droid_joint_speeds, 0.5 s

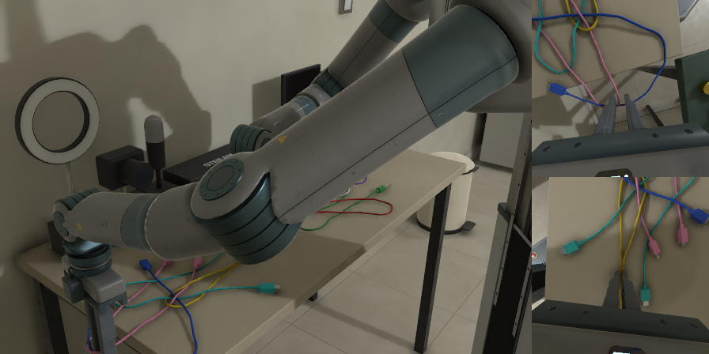R joints 25 37 -60 108 38 -81 7, 456 -177 774, 8 9 -99, 77 -64 0, 7. L joints 54 14 -76 55 59 -74 -96, 680 122 777, 0 0 -100, -68 74 0, 20. Torso joints 874. Base. Camera 397 848 1425, 1 -91 -41, -100 -1 0

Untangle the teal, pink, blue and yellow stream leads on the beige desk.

[0.00, 0.00, 0.00, 0.00, 0.00, 0.00, 0.00, 0.95, 0.02, -0.01, -0.04, 0.40, -0.07, -0.21, 0.61, 0.84, 0.001, 0.000, 0.000, 0.000]
